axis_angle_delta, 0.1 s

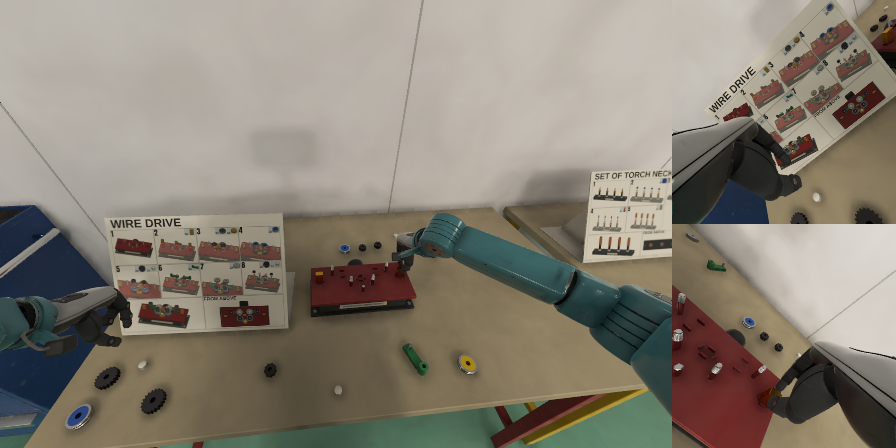R 563 -241 106, 0 0 -100, 100 -4 0, 5, tips 16 33 124, 16 60 125, 7 45 63. L 409 372 163, 0 -1 -100, -100 0 0, 9, tips 15 -29 125, 16 -64 126, 6 -43 74. Base. Camera 131 -9 599, 79 -9 -61, -11 -99 0

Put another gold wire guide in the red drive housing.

right position: -0.1 -1.6 1.2; rotation: 0.37 -0.04 -0.93 2.7; gripper: 1.3; thumb: 0.0 -0.5 0.0; index: 0.0 0.6 0.0; middle: 0.0 0.0 0.2
left position: 0.0 0.0 0.0; gripper: 0.9; thumb: 0.0 0.1 0.0; index: -0.1 0.1 0.0; middle: 0.0 0.0 0.0
base: 0.0 0.0 0.0
